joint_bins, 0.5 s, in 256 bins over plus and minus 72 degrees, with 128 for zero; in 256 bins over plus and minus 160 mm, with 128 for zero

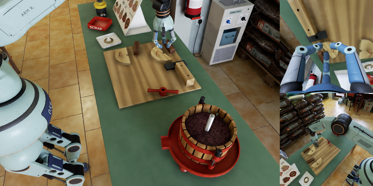R joints -14 54 59 -5 56 -114, 651 160 918, 10 -2 -100, -64 76 -7, 24, tips 0 -20 147, 17 10 147, -18 10 147. Torso joints 302. Base. Camera 310 -616 1491, 17 65 -74, 96 -29 -3

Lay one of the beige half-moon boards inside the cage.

115 154 92 127 139 133 43 128 128 128 128 128 128 128 128 128 128 128 128 128
